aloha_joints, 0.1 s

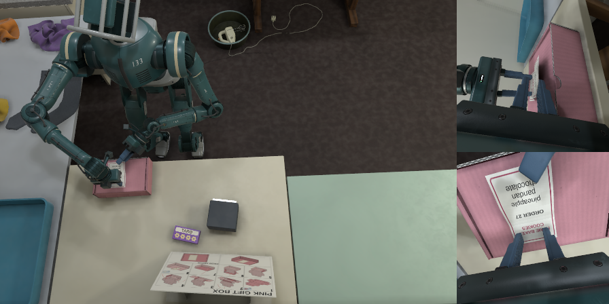R joints 96 18 -109 77 100 -74 51, 527 -73 84, 1 1 -100, -10 99 1, 36. L joints 14 21 -54 120 -12 -39 125, 431 -58 97, 75 -62 -21, -16 14 -98, 16. Torso joints 365. Base. Camera 929 513 1512, -36 -7 -93, -4 100 -5
[0.246, 0.359, -0.944, 2.095, -0.204, -0.684, 2.176, 0.14, 1.675, 0.317, -1.895, 1.345, 1.737, -1.296, 0.889, 0.32, 0.365, 0.000, 0.000, 0.000]

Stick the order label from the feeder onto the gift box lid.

[0.250, 0.358, -0.945, 2.092, -0.200, -0.684, 2.175, 0.14, 1.661, 0.315, -1.898, 1.332, 1.737, -1.287, 0.878, 0.32, 0.364, 0.000, 0.000, 0.000]
